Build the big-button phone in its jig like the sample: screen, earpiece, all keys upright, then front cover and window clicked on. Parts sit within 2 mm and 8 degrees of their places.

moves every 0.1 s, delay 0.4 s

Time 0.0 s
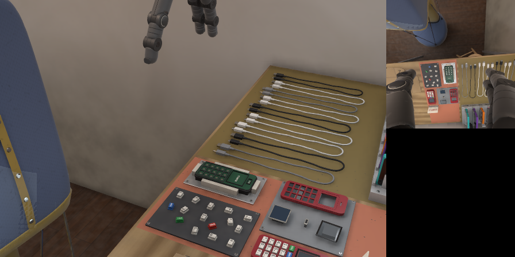C531 R496572451500600500557499582152t500408677i515590678m485590678e444475351

R499501501
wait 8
R500500500t500501500i500499500m500499500
R503500496500503500500t500509500i500491500m500491500
R506501493500505500500t500512500i500488500m500488500
R505501495t500511499i500489499m500489499
Rt500508499i500490499m500490499
Rt500507500i500489500m500489500
Rt500506500i500488500m500488500
Rt500506500i500488500m500488500
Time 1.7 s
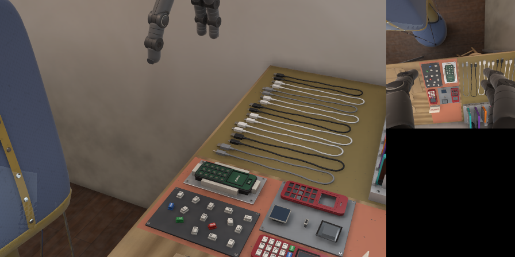C531 R497572450500600501560499580143t500416677i515582679m485582679e445475350

Rt500507500i500488500m500488500
Rt500508500i500488500m500488500
R499502501t500508500i500488500m500488500
Rt500509500i500488499m500488499
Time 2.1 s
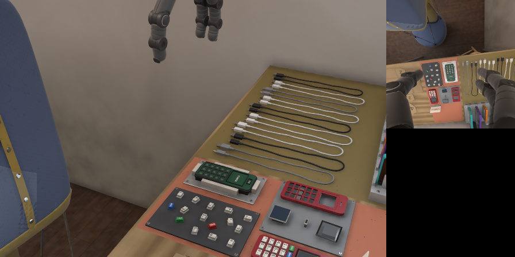C531 R498572449500600501560499580120t500426677i515568678m485568678e445476350

Rt500509500i500488493m500488493
Rt500510500i500488488m500488488
Rt500510500i500487484m500487484
Rt500510499i500489489m500489489
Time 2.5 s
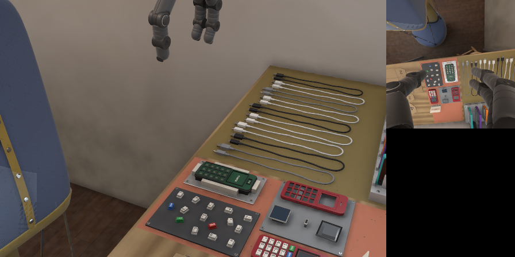C531 R498572449500600501560499580097t500435677i515554678m485554678e445476350

Rt500512492i500497494m500497494
Rt500512486i500498498m500498498 B500500507
Rt500512484i500498499m500498499 B500500523
Rt500510490i500499499m500499499 B500500541
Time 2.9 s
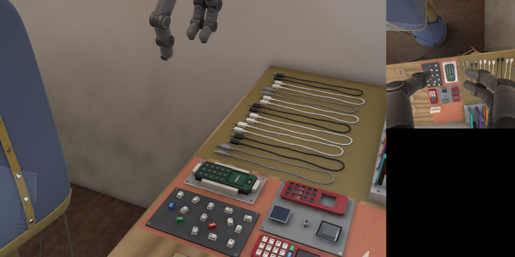C531 R498572449500600501560499580069t500446677i515537666m485537666e445476350

Rt500507501i500494498m500494498 B500500553
Rt500496504i500499500m500499500 B500500557
Rt500499498 B500500553
Rt500501495 B500500539
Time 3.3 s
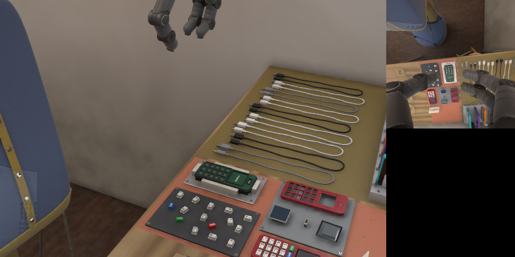C531 R497572452500600501558499582048t500462664i515532660m485532660e447476352

B500500519
Rt500499499i500499500m500499500
Rt500501500i500500501m500500501
Ri500501500m500501500
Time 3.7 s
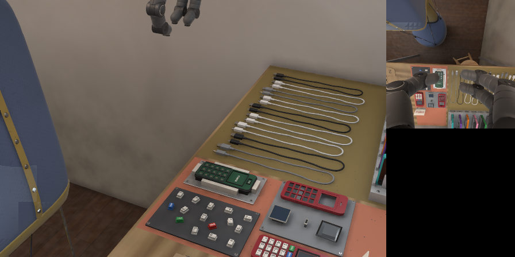C531 R491572470500600500545500589042t500464663i515529660m485529660e457476363

Rt500502500i500501500m500501500
hold
hold
R504506494
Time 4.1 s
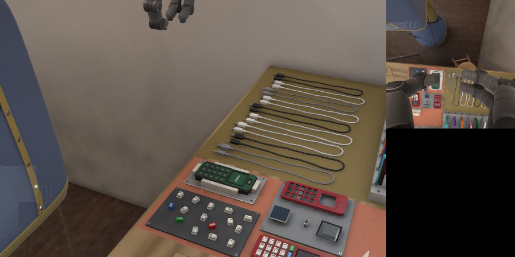C531 R490572474500600500542500591041t500466659i515530660m485530660e459476366

R509513487
R516520478
R520525473
R524530467e514513474
R526533464e513514472
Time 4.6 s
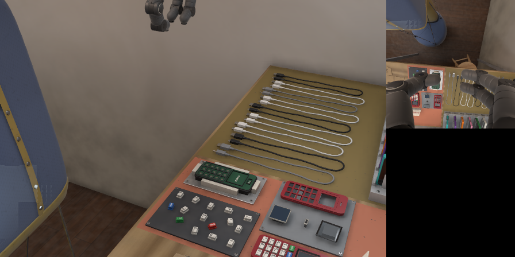C531 R491573472500600500542500591040t500468659i515531660m485531660e460476365

R527534462e513516471
R528535462e514517472
R528534462e513517473
R528534462e512517474
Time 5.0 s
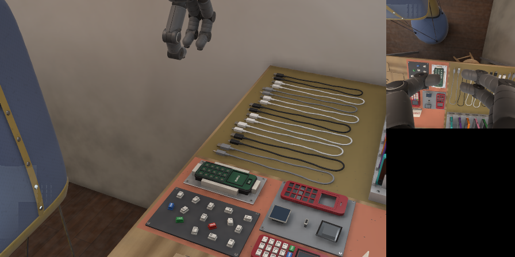C531 R500584460500600501542500591040t500468659i515531660m485531660e466481356

R528534462e511518475
R528532462e510517477
R528524462499501499500e505513478
R528513463e500507479
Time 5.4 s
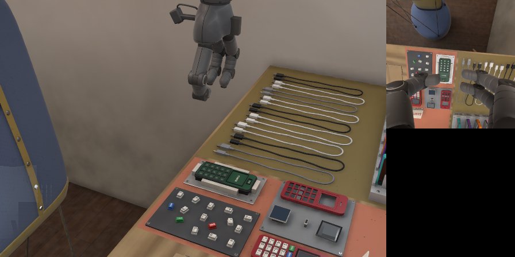C531 R512599444500600501542500591040t500468659i515531660m485531660e471488344

R528505463e497504480
R527504463e497503482
R524516467e502509484
R520530474e509516487
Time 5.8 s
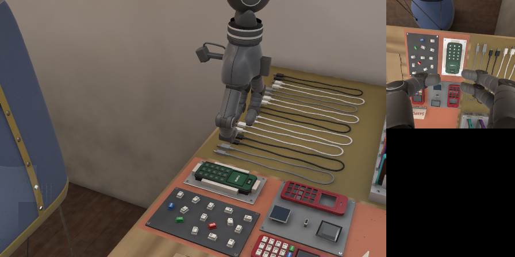C531 R524610428500600500542500591040t500468659i515531660m485531660e475495334

R513544483e516524490
R508548489e517525493
R503532495e512517497
R501512499e504506499
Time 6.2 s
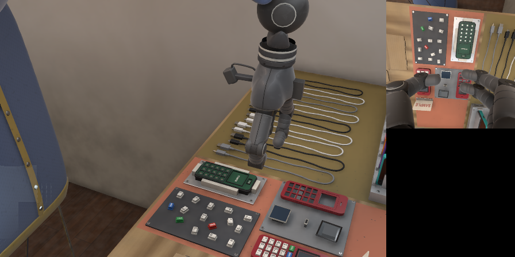C531 R535615413500600500542500591040t500468659i515531660m485531660e475498326

hold
hold
hold
R499501501
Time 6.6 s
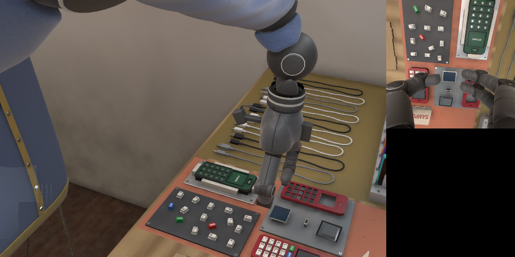C531 R539630409500600500542500591040t500468659i515531660m485531660e481507323

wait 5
R500500501
R500500502
hold
hold
hold
R502507499500501500500
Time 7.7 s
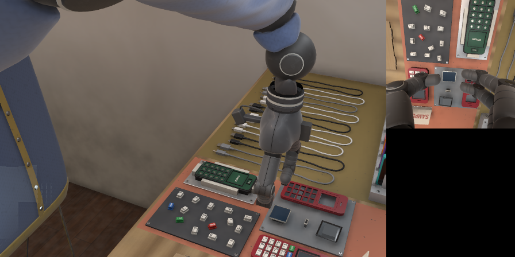C531 R539630409500600500542500591040t500468659i515531660m485531660e481507323

R505513497
R506517496500501501500
R506516496500501500500
R506517496500501500500
R505516497e505508499
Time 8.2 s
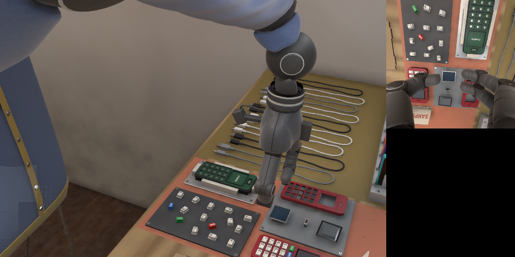C531 R539630409500600500543500590040t500468659i515531660m485531660e482508323

R503512499e504505500
R501508500e503504500
R500506500e502503499
R499506500
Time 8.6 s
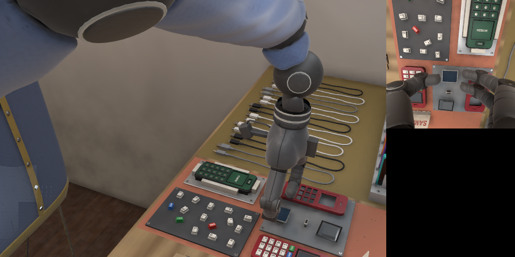C531 R542637407500600500544500590040t500468659i515531660m485531660e485512322

R499503501
hold
Rt500504500i500496500m500496500
Rt500505500i500495500m500495500
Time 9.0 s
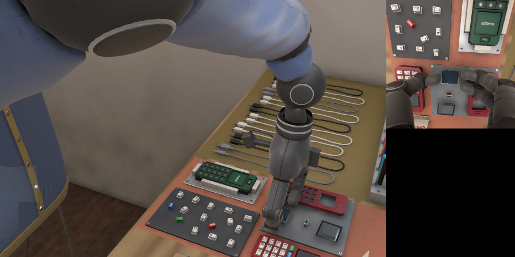C531 R543641406500600500544500590040t500468659i515531660m485531660e486514323

Ri500495500m500495500
Rt500503500i500495500m500495500
Rt500499500i500499500m500499500
Rt500500498i500499499m500499499
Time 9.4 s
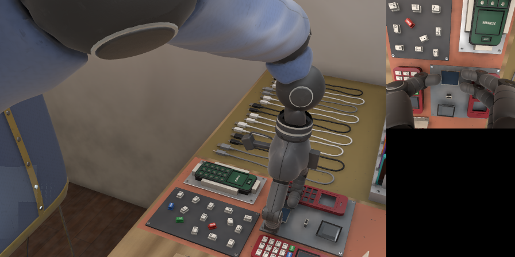C531 R543642406500600500544500590039t500469659i515530660m485530660e486515323

hold
R499498501t500502499i500498499m500498499
R499495501
R500492501
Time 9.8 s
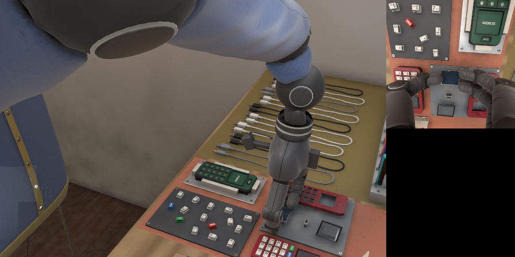C531 R543642406500600500544500590032t500471660i515526661m485526661e486514323

R499490501
R495489507501501500500
R490489514502501501500
R485491522503500502500e500498505
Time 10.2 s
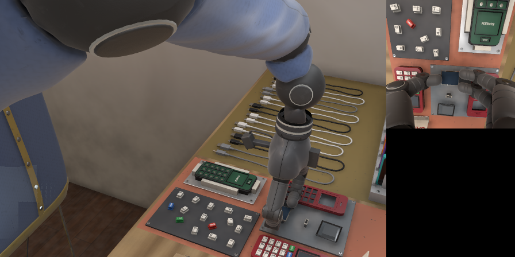C531 R543641406500600500544500590032t500471659i515526660m485526660e486514323

R480494529503500503500e502500507
R476498535504500503500e506505509
R475501538505500504500e508508507
R477503534505500504500
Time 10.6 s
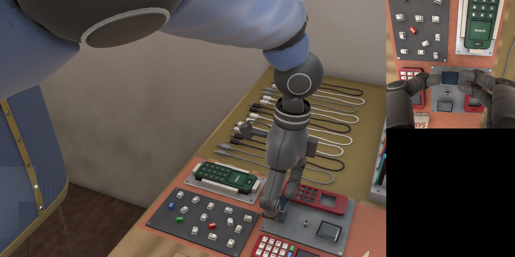C531 R541636409499600501545499589032t500471659i515526660m485526660e485512322

R480505528504500503500
R486507520
R491507514502500501500
R495506507
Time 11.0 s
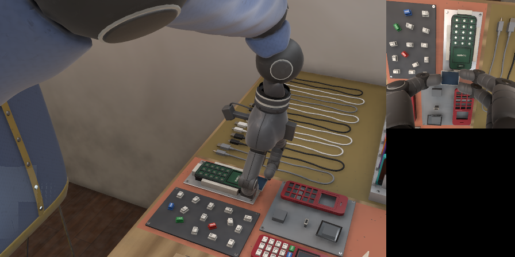C531 R532635423495600507545496589032t500471659i515526660m485526660e487513326

R498503502
hold
hold
hold
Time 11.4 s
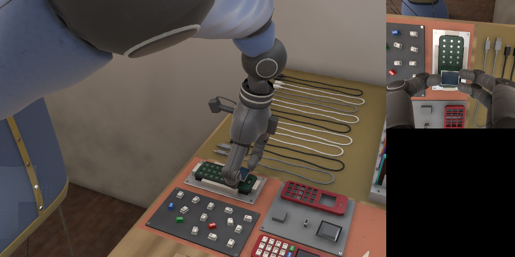C531 R526637432492599510545494589032t500471659i515526660m485526660e489517328

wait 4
R499504500
R498506500
R498506500500500501500
hold
R500502500
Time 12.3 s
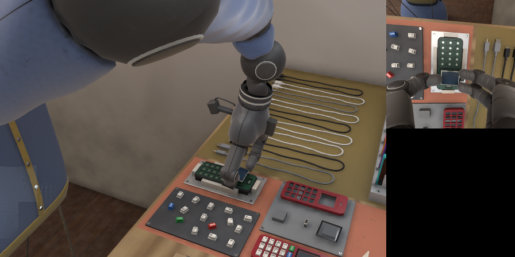C531 R526638432492599511545494589032t500471659i515526660m485526660e490518327

R500501499
R500501499
Ri500499500m500499500
Rt500501500
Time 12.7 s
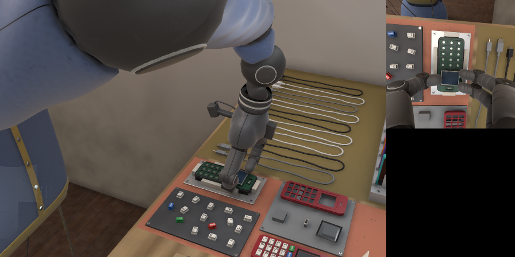C531 R525639432491599511545494589032t500471659i515526660m485526660e491519327

Rt500499500i500501500m500501500
Rt500497500i500502500m500502500
Rt500496500i500504500m500504500
Rm500503500
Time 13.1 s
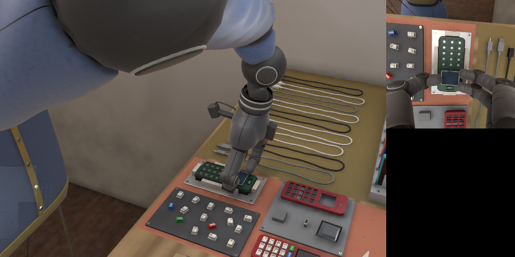C531 R526640431491599511545494589032t500471659i515526660m485526660e491519327

Rt500499500
Rm500501500
hold
hold
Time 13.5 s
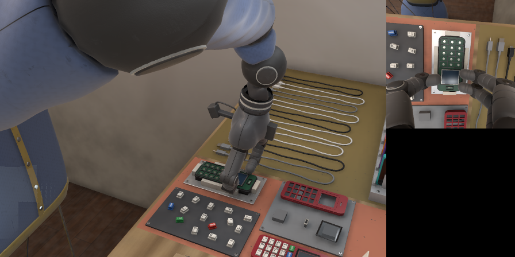C531 R526640431491599511545494589036t500469659i515527660m485527660e491519327

hold
R499495500
R500490499t500505500i500495500m500496500
R505490495499500499500t500513500i500488500m500488500
R512494489498501498500i500488500m500488500e494490500
R519497481497502497500t500509500i500495500m500495500e493490498
R525498474496503496500t500495500e494493496
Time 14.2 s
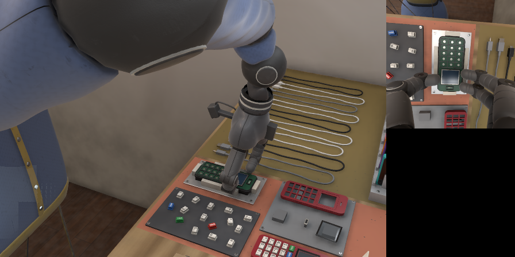C531 R526639431491599511545494589039t500468659i515530660m485530660e490519327

R530499469496503496500t500496499i500498499m500498499e495494495
R534500465496504495500t500499500i500497500m500497500e495494496
R535500464495504495500t500505500e495494497
R534501465495504495500t500502500i500499500m500499500e497496499
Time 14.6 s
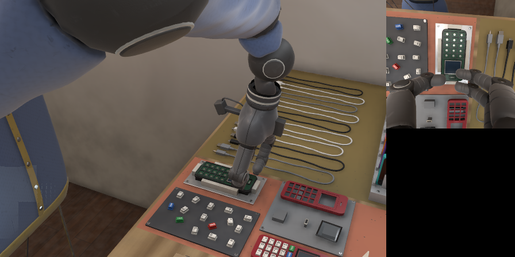C531 R530636427494599509546495588016t500480659i515519660m485519660e488515326

R529504470495503496500t500502499i500498499m500498499e499498500
R524507475496503496500t500502500i500499500m500499500e501501501
R517510483497502497500t500501500i500499500m500499500
R510509490498501498500t500501500i500499500m500499500
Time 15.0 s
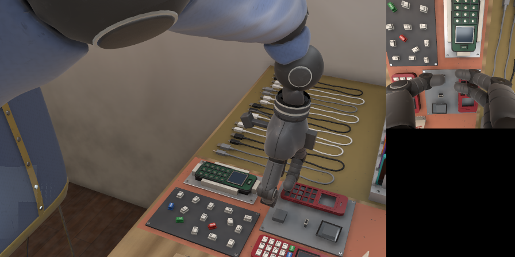C531 R544635412500600504551497586017t500478659i515517660m485518660e486513324

R504507495t500501500i500501500m500501500
R501503499499500499500i500501500m500501500
hold
hold
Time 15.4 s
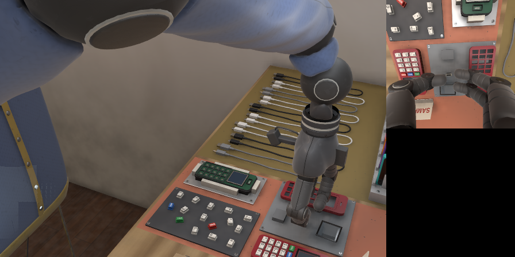C531 R555637401504600499554499584013t500481658i515516660m485516660e486513323

hold
hold
hold
hold
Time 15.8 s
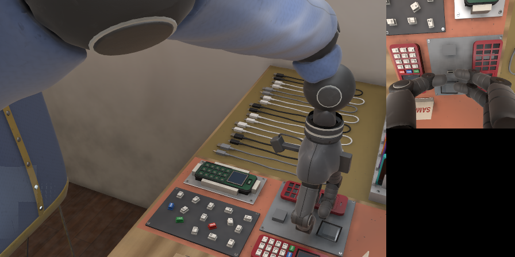C531 R556639400505600497554499584013t500481658i515517660m485517660e486514323

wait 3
R499503500
R499506500
R499507500
R499506501
hold
hold
Rt500504500i500496500m500496500
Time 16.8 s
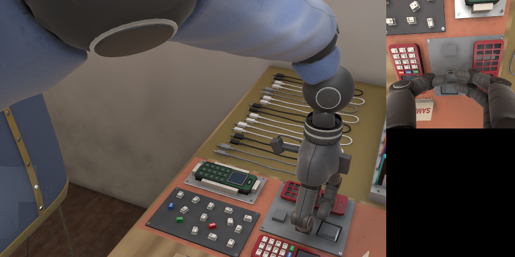C531 R556640399505600497554499584013t500481658i515517660m485517660e487515323

Rt500505500i500495500m500495500
Ri500495500m500495500
Rt500499500i500499500m500495500
Ri500500499m500495500
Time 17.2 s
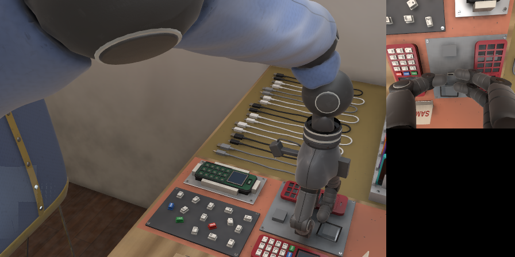C531 R556642399505600497554499584013t500481658i515517660m485517660e487516323

Rm500495500
Rt500502499i500498499m500500499
Rt500503499i500497499m500501499
Rt500503500i500497500m500498500
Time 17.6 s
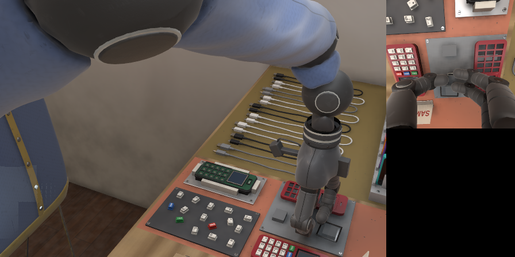C531 R556641399505600497554499584006t500484659i515514661m485512660e487516323

Rt500502499i500499499m500498500
Ri500498499
R500499501
R499496501t500502499i500497499m500499500
